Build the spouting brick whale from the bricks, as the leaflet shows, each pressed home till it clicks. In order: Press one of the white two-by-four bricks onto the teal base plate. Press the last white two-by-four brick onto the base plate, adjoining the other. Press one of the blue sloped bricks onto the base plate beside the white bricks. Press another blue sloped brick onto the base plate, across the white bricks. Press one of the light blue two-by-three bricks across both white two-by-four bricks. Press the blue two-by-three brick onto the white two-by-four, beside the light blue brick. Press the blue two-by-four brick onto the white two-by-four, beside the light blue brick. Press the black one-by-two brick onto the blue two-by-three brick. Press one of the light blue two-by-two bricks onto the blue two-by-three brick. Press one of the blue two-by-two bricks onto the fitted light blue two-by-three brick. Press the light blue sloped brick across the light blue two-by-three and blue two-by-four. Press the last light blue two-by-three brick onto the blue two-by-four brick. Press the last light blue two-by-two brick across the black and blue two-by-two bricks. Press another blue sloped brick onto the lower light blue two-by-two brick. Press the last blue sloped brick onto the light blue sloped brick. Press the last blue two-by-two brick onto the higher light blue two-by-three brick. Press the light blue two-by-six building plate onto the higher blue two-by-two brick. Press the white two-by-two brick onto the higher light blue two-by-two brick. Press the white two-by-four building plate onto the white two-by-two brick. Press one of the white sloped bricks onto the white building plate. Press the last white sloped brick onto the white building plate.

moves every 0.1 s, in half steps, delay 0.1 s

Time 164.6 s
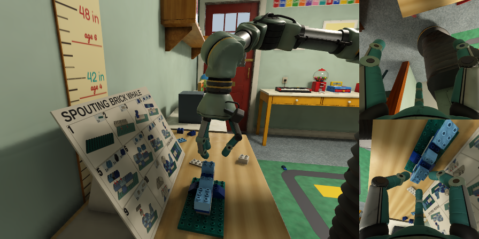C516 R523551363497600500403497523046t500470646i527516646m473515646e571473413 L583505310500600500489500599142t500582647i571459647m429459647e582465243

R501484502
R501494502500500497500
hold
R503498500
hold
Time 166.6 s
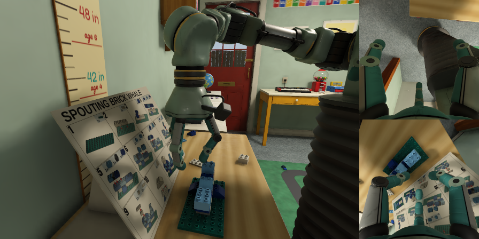C516 R506548341500600500400500493046t500470646i527516646m473515646e536472402 L579505307500600500460500592142t500582647i571459647m429459647e598465244

hold
hold
hold
hold
R503496510500508500500
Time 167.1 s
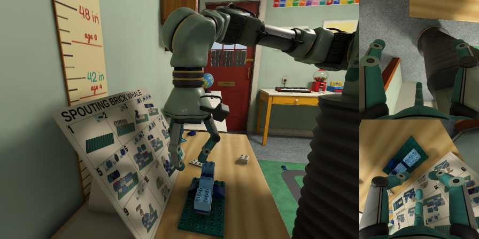C516 R505548341500600500400500493046t500470646i527516646m473515646e536472402 L579505308500600500460500592142t500582647i571459647m429459647e597465244

R503496523500518500500t500508498i490494497m511494497
R505496547500538500500t500502500i498499500m502499500
R506496567500556500500t500509497i489494496m511493496
R506496593500576500500t500518493i478487489m522487489
R508498607500588500500t500498501i502501501m497502501
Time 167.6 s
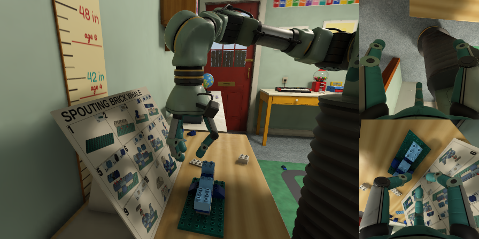C516 R506548351500600500403500523021t500480643i516509642m485509643e536472412 L579505308500600500460500592142t500582647i571459647m429459647e597465244

R510498619500596500500
R511500620500600500500
R511500620500602500500i507504503
R510502619500602500500
R510502619500602500500
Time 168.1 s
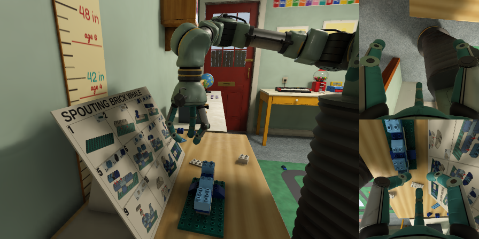C516 R508548376500600500443500582039t500472646i524514646m476514646e540472437 L579505308500600500460500592142t500582647i571459647m429459647e597465244

R510504619500600500500
R510504619500600500500
R510504619502600499500
R510504619502602499500
R511506618502602499500
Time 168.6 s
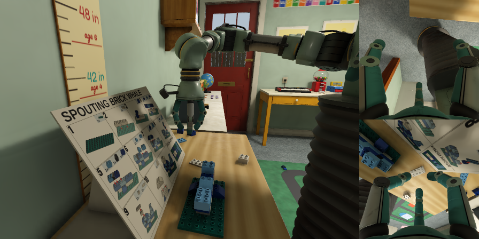C516 R509550402500600500513500599040t500472646i524514647m476514646e550476458 L579505308500600500460500592142t500582647i571459647m429459647e597465244

R510508619500600500500
R511510618500600500500
R510510619500600500500
R511512618500600500500
R510514619501600502500
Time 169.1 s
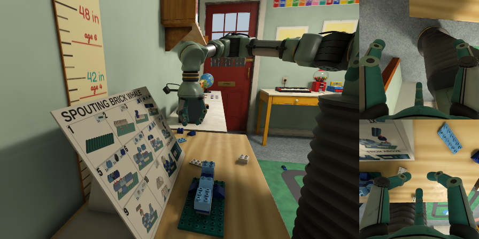C516 R511553427500600499577501563040t500472646i524514647m476514646e562481475 L579505308500600500460500592142t500582647i571459647m429459647e597465244

R511516618502600499500
R508518617502600499500
R510520616500600500500
R510524616501600502500
R511528618501600502500
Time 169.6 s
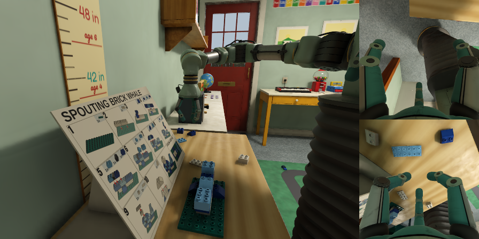C516 R513557453500600499600500494040t500472646i524514647m476514646e575487485 L579505308500600500460500592142t500582647i571459647m429459647e597465244

R510536616500598500500
R509544612500594500500
R508554595502582499500
R508556576503566500500
R505550547501542502500
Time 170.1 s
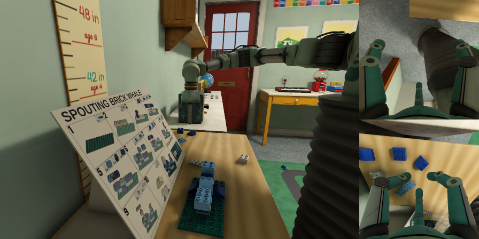C516 R514568475500600500575500434040t500472646i524514647m476514646e581491489 L579505308500600500460500592142t500582647i571459647m429459647e598465243

R505538525501522502500
R504520507
hold
hold
hold
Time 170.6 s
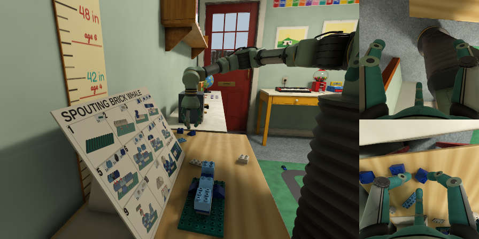C516 R514573479500600500568500427040t500472646i524514647m476514646e581492489 L579505308500600500460500592142t500582647i571459647m429459647e598465243

hold
hold
R502496496
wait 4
R502510499e488492492
R502524499
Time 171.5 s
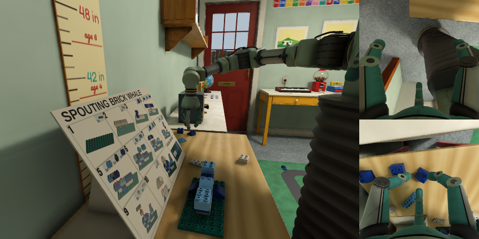C516 R514573478500600500568500427040t500472646i524514647m476514646e581492489 L579505308500600500460500592142t500582647i571459647m429459647e598465243

R502534499
R504534499
R504524499
R503512500
R502504499
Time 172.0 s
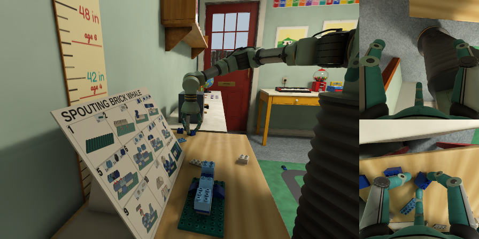C516 R514580478500600500568500427040t500472646i524514647m476514646e579493488 L579505308500600500460500592142t500582647i571459647m429459647e597465243

hold
hold
Rt500504500i496498500m503498500
Rt500510500m509495500
R503498497i495497500
Rt500504500i500500499m499501500
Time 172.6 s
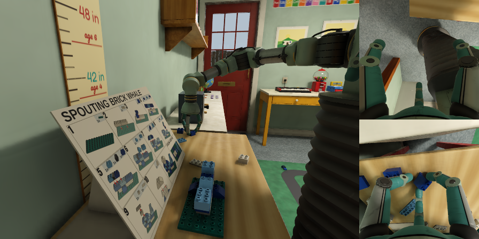C516 R514580478500600500568500427032t500478646i523513647m478512647e579493488 L579505308500600500460500592142t500582647i571459647m429459647e597465243

Ri496498499m503499499
R503498500t500503498i489495496m509496496
Rt500510495i483491492m517491492
Rt500513493i479490489m521489489
Rt500510495m520492490
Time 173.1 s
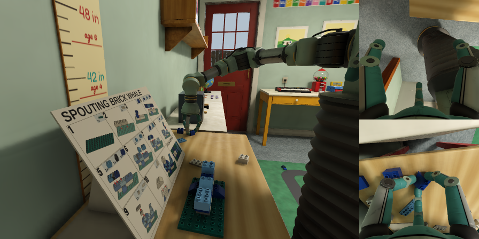C516 R514581478500600500568500427021t500489642i522506645m479506645e579493488 L579505308500600500460500592142t500582647i571459647m429459647e597465243

Rt500504498i480494491
Rt500501500i479495491m520495491
hold
hold
Rm521496491
